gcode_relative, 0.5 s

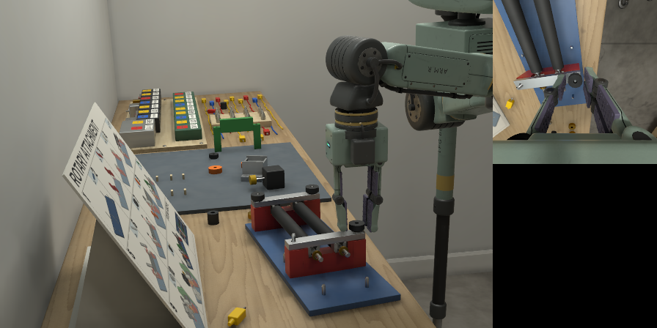R 628 429 91, 0 0 -100, -98 18 0, 31. Base. Camera 1058 1336 483, -26 -92 -29, -96 29 -5

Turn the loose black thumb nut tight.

G91 G1 X0.0 Y0.0 Z0.0 A-0.1 B0.1 C59.5 S30.7
